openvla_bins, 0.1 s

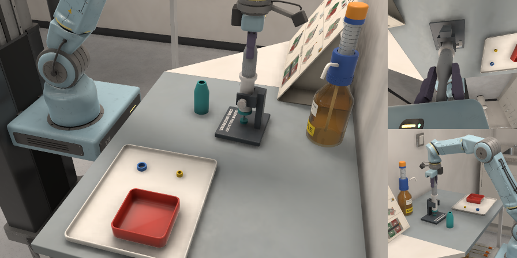R 121 -165 788, 0 81 58, -22 57 -79, 29. Camera 544, 0 -81 -59

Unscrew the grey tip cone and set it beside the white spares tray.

130 128 128 128 97 105 0
